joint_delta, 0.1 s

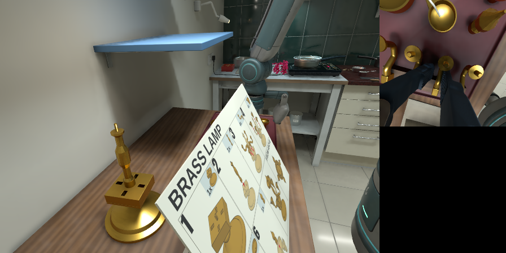R joints 11 41 117 -1 22 -116, 496 -95 29, 0 -1 -100, -96 -27 0, 20. Torso joints 253. Base. Camera 300 524 412, 53 -72 -45, -82 -57 -5

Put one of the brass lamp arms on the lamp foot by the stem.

R499501498501501500480 B500500500
